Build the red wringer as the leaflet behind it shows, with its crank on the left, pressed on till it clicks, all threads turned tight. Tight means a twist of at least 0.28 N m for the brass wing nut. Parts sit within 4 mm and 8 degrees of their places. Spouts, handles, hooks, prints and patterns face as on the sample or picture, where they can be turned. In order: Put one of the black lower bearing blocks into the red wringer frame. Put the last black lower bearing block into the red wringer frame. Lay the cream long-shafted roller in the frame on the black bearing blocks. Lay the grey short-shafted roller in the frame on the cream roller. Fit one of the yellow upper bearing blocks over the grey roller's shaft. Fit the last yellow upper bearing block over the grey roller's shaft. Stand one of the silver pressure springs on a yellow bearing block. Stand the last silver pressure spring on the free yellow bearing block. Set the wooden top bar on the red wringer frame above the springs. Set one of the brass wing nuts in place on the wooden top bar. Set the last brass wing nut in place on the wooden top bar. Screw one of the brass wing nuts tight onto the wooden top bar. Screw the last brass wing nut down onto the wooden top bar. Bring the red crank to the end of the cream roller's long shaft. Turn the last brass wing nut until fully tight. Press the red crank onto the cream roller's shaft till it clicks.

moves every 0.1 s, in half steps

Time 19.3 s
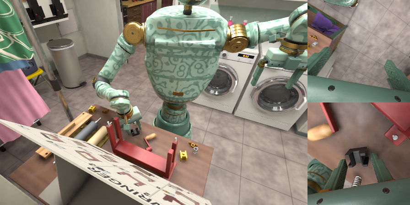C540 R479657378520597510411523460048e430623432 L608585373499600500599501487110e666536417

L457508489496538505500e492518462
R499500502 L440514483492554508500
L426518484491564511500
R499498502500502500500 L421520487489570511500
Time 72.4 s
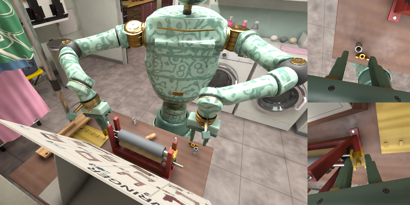C540 R454633358528595487414531541025e405577429 L547639350500600499410500544041e616568367

R503498499
hold
hold
R494498504
R488494508
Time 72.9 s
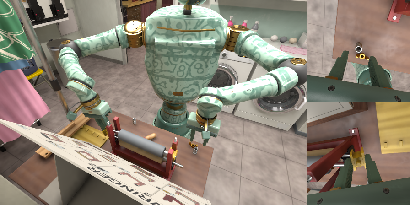C540 R454633358528595487414531541025e404577430 L547639350500600499410500544041e616568367

R486482507
R490466504
R494444504502500505500
R497428503505500513500
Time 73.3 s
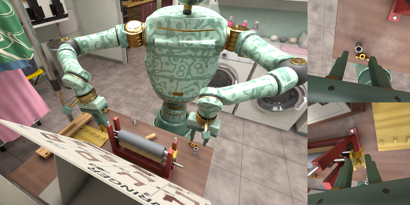C540 R452626359527595487414530541025e404574431 L547639350500600499410500544041e616568367

R499418502511500520500
R503414499513500525500
R511428494512500524500
R524444488509500521500
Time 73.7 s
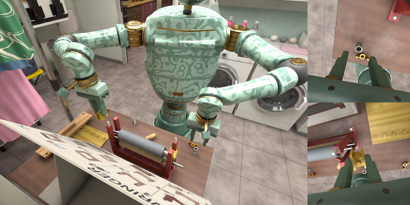C540 R453608359511599495410512543025e407567421 L547639350500600499410500544041e616568367

R537466483508500516500
R546484478507500514500
R540496482
R529500488501500503500
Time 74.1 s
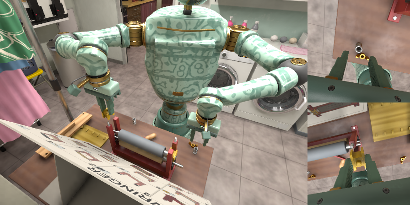C540 R460604355501600500410501543025e414563409 L547639350500600499410500544041e616568367

R515500495
hold
hold
hold
hold
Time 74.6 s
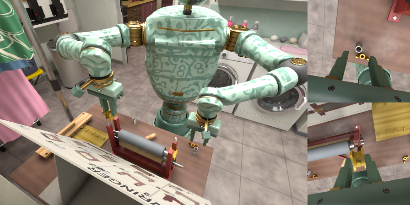C540 R463604354501600500410501543025e415563408 L547639350500600499410500544041e616568367

R499512502
R499526502
R500528500
R500528500499498502500
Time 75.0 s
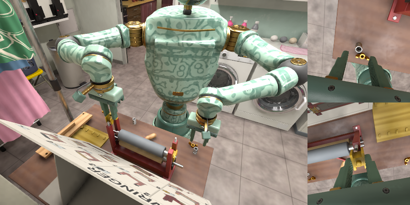C540 R463609354501600500410501543025e415565408 L547639350500600499410500544041e616568367

R500534500
R499540502
R499546502
R499546502
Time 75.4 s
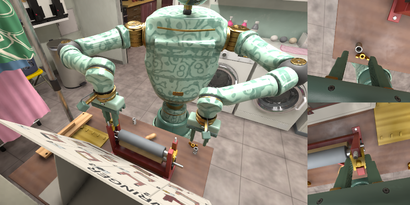C540 R463619354500600500409500542025e415570408 L547639350500600499410500544041e616568367

R502536501
R502526501
R499520502
R499516502
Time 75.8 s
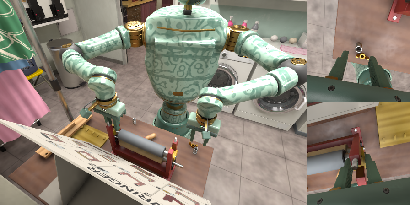C540 R463625354500600500409500542025e415574409 L547639350500600499410500544041e616568367

hold
R502502501
hold
hold
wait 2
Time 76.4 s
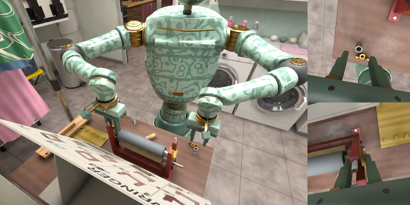C540 R463626354500600500409500542025e415575409 L547639350500600499410500544041e616568367

R499498502500500500510
R499498502500500500507
hold
R502490501 L499508502
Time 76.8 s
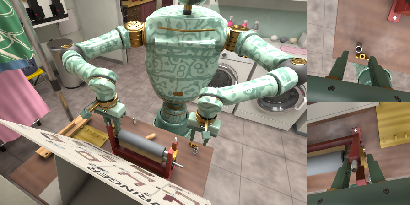C540 R463625354500600500409500542032e415575409 L547640350500600499410500544041e616568367

R501478503 L499522502
R503460508499510502500 L500540500
R508442516500524506500 L500560500500500500500
R516444530498530510500 L501558503
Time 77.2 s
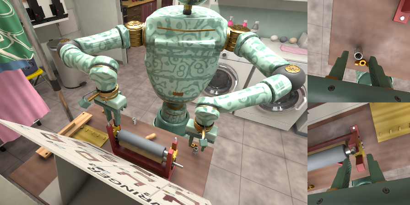C540 R464616356497600499415498553032e415569408 L547650350500600500410500544041e615574367

R523456544497534512500 L501542503
R531478561496540514500 L500522500500500500500
R539504573496544516509
R544528581493550517500
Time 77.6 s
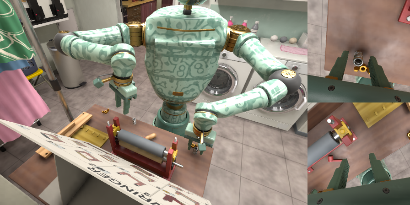C540 R471613370486599498436492577041e416561407 L547654350500600500410500544041e614578368

R547548585490554518500
R544566581489556517500
R537576576487558516500
R528576564485552515500
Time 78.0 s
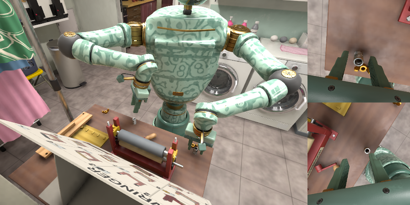C540 R480629387471596497474495596041e424560398 L547654350500600500410500544041e614578368

R517572548486544514500
R508558532490530509500 L501500503
R500538515497514503500
R497520507
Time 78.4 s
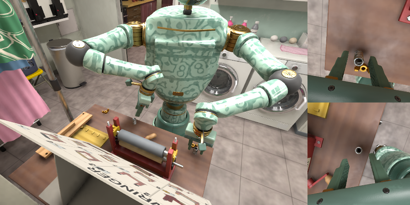C540 R481640392465594497493500600041e432565392 L547654350500600500410500544041e614578368

hold
hold
hold
hold
L500498500500500500460
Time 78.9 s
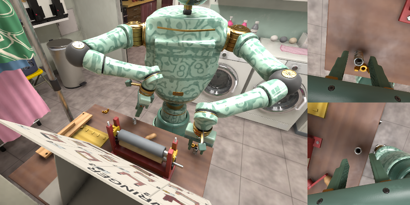C540 R481640393466594498492500600041e432565392 L547654350500600500410500544041e614578368

hold
hold
hold
hold
R498508499 L498490499
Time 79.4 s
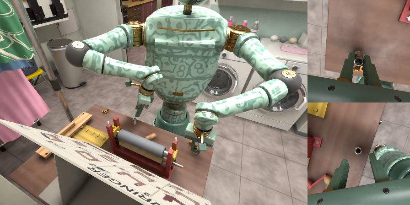C540 R481640393466594498492500600041e431565392 L547654350500600500410500544018e614578368

R495520496 L498474495
R489538495 L492448484
R480556496 L484420470
R479556498 L476400458
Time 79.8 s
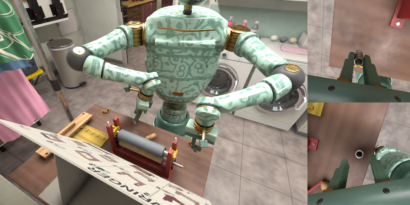C540 R479648391465594498492499600041e430572394 L545643346500600500410500544018e613572367

R485540500 L469392450
R493520501 L461392449
L455390447
L445398449
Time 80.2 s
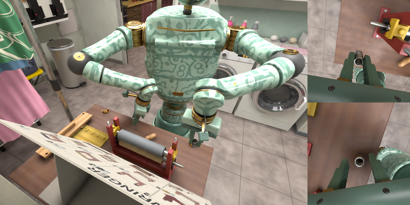C540 R477654391466594498492500600041e428576396 L538623336500600500410500544018e603559365

L435406453
L433428468
L433456483
L448484496
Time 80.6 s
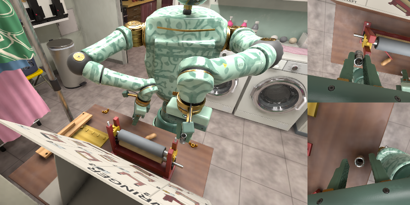C540 R477654391466594498492500600041e428576396 L522604328500600501410500544018e583553367

L464504502e462502508
L481510503e482498506
L495506502e496502500
Le503504499
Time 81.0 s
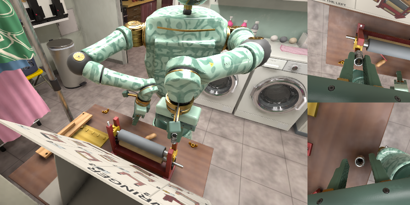C540 R477654391466594498492500600041e428576395 L517605328500600500410500544018e577553369

hold
hold
hold
R500500500500500500460
hold
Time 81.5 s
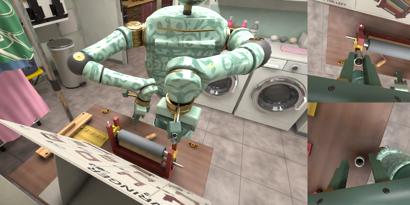C540 R477654391466594498492500600035e428576395 L517605328500600500410500544018e578553368

hold
hold
hold
R500490500 L499506502499500502500
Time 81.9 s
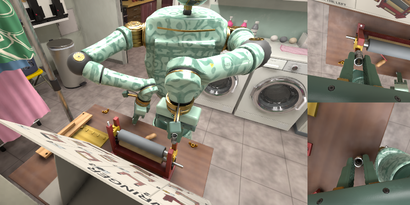C540 R477654391466594498492500600018e428576395 L517605328500600500410500544018e578553368

R500476496 L499518502
R500452485500498500500 L501524503499500502500
R496426472500496500500 L502526501
R495408459501480498500 L502526501
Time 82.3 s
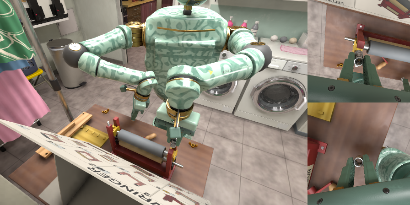C540 R476641387466594496489500599018e427568396 L517611328499600500410499544018e579556368

R494400448502456494500 L499528502
R489394437502442494500 L499530502
R487396434500438496500 L499530502
R484398428498438499500e471478533 L502526501
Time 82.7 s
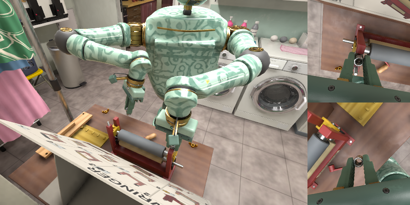C540 R474621375473595486453500588018e420557403 L517617328499600500410499544018e579560367

R481402427497438501500 L502520501
R475416429497442501500 L500512500
R469436435497452503500
R466464447495462502500
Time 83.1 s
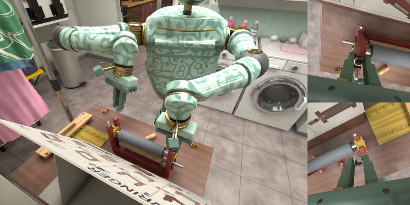C540 R468602358482595474419500558018e416556408 L517619328499600499410499544018e579562367

R469492459495470502500
R475510477497476503500
R483520489497482503500
R491516496497490501500
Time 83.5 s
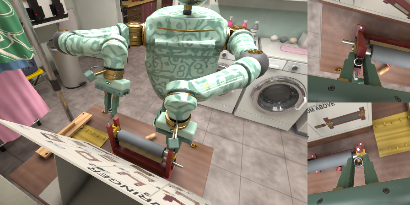C540 R463604354485594469410500544018e412561412 L517619328499600499410499544018e579562367

hold
hold
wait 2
R500500500 L499502502498500499512
hold
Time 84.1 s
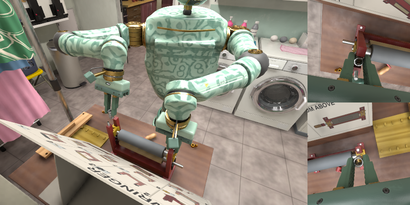C540 R463605353485594469410500544018e412562412 L517620328499600499410500544020e579562367

hold
hold
R501502503 L502494501
R499516502502498501500 L502480501e502484501
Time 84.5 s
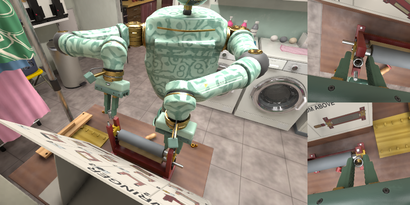C540 R463605353485594469410500544018e412562412 L517620328499600499410500544030e580562367

R497528501503498499500 L498462504e503474503
R499530502 L496436509e502462505
R499530502 L492418518e501448509
R501534503 L489426532
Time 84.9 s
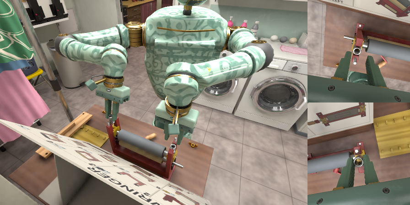C540 R462612353486594470410500543018e412566413 L516607330499600498410500544030e580553368

R501536503 L486448548502498501500
R501532503 L485478563
R499522502 L483506577498504504507
R500510500 L482538590493520512500
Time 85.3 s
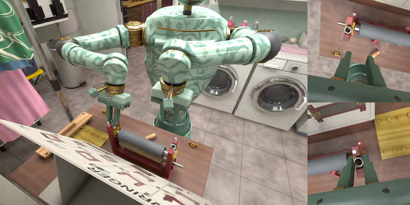C540 R462619353486594470410500543018e412569413 L513601344498600498410499544037e583547368

L483564593488536519500
L482582590483544521500
L481592581480544522500e535570489
L481598570478542521500
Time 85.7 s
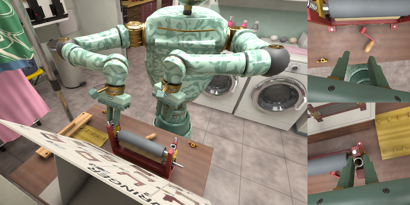C540 R463619353486594470410500543018e412570413 L509618363481597488428494569037e592559365

L481602561476542520500
L478596543478536517500
L478580521481528514500
L482558508490516509500
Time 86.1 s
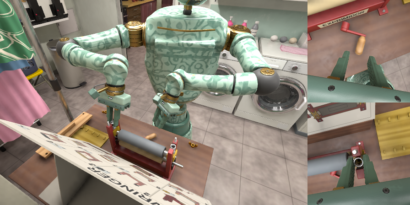C540 R463619353486594470410500543018e412569413 L505639372464591481450499587037e594578366

L489536500497506503500
L494516498
hold
hold
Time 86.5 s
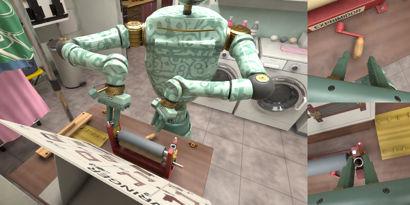C540 R462619353486594470410500543018e412569413 L503644372462590480452499588037e594582367

hold
hold
R501500503500500500512
hold
hold
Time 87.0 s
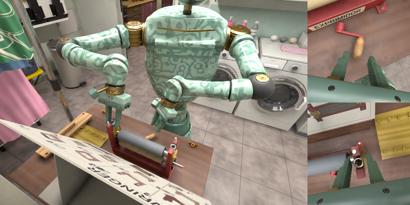C540 R463619354486594470410500543030e412570413 L503644372462590480452499588037e594582367

hold
R500496500 L500502500
R499482502 L494514498498500499500
R498464504503500499500 L489528495
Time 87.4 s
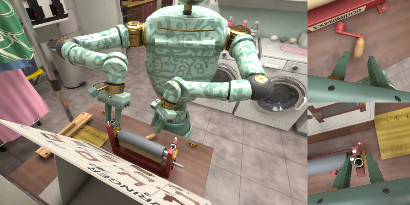C540 R462616354486594470410500543030e412569413 L502646372463590480452500588037e593583367

R492446510510500496500 L482546492
R482438512516500494500 L477556488
R465450511516500494500 L482548492
R444472509516500494500 L489530495
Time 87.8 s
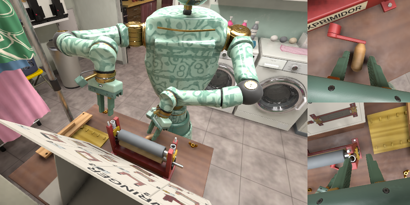C540 R457605356491598480410500543030e410563416 L498656370463591480452500588037e589590369

R421498508520500493500 L494512498
R401520509523500492509
R392538509526500489500
R390544510526500489500
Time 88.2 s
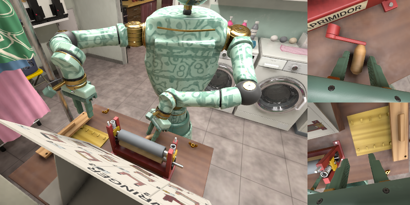C540 R435611358499600499409499542039e406565424 L497657369463590479452500588037e588591370

R391546511525500491500
R391548513525500491500
R388548514526500489500
R394544516525498491500
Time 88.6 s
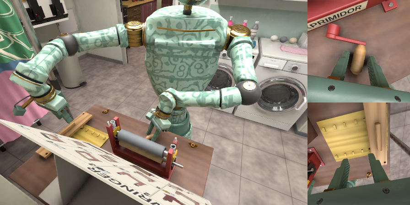C540 R413620360507599516409499542039e406568424 L497657369462590479452500588037e588591370

R408540518523498492500
R430536516518500494500
R457532515510500498500
R481524509
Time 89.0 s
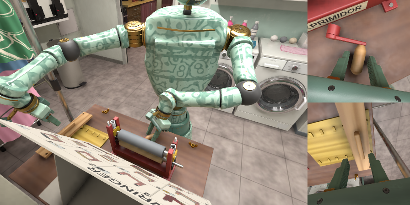C540 R397629364513595529409500541039e408572419 L497657369463590479452500588037e588591370

R494512504501500503500
R499502502
hold
R502498501
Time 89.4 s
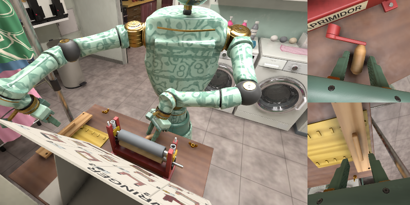C540 R397630365512595529409498541039e409573419 L497657369462590479452500588037e588591370

hold
hold
L500498500500500500463
hold
hold
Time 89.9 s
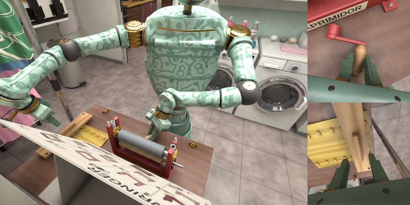C540 R397630365512595529409498541039e408573419 L497657369463590480452500588021e588591370

hold
hold
R501506503 L502492501
R503514508 L502478501500498500500
R507532514500502500500 L506464507500494500500
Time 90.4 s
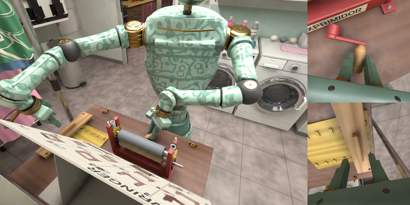C540 R397632365512595529409498542039e408573420 L498654369463590479451500587021e588590369

R510554522500504500500 L514454514500492500500
R512566524 L521462522500492500500
R510562522 L526480526500492500500
R508548516 L525504523500492500500
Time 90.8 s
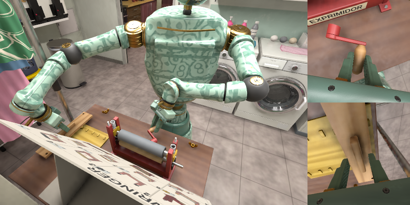C540 R400646370512595529410498543039e407578423 L502648374464590477446500584021e591585368

R504532512 L516524518500494500500
R501516507e498498504 L509534510
L503534503
L501530503
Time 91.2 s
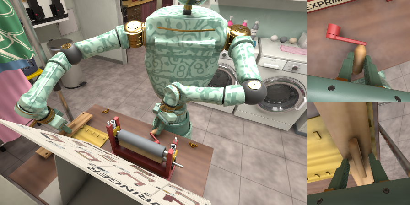C540 R400649371512595529410498543039e407579424 L504654376465590476444500583021e592590369

R502500501 L501520503500500500500
L500512500
L500504500
hold
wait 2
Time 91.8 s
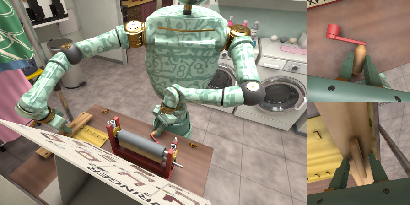C540 R400650371512595529410498543039e407579424 L504657376465590476444500583021e592591370

R500498500500500500461 L502502501502500501511
hold
hold
hold
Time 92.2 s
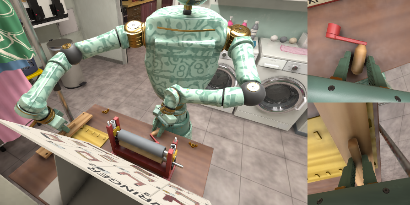C540 R400650371512595529410498543015e407579424 L504658376464590477444499583032e592592370

R501496503 L501496503
R504484502 L505486504503494499500
R511464500 L510476506506486500500
R527438498 L516466509514470504500
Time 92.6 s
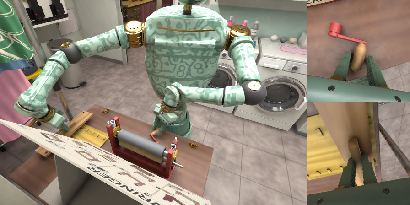C540 R401646371512595529410498543015e406578425 L505655376466591477440497580032e593590369

R544416494498506499500 L521460511520456504500
R561406489497526503500 L526454511524444504500
R575404486494546504500 L529452508527438503500
R583408483494556504500 L535454504525436502500
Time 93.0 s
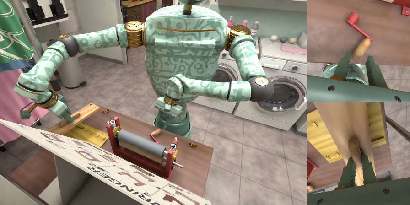C540 R413627369515596523419498559015e404570429 L511645378471594481414483548032e595584367

R589412479494560504500 L539456501523436501500
R596418473495562502500 L544462494524436499500
R598424472496562500500 L548470488522436498507
R602430469496560498500 L550478480520434498500
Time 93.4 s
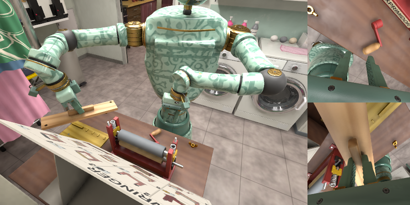C540 R431611364520597512449499586015e404564427 L519638378479597486402479505032e601576366

R608436465497560497500e516464468 L551484476520434498500
R611444462498560495500 L552494474519434497500
R612452460497560492500 L551500471515434495500
R613462458498560490500 L548506468513434495500
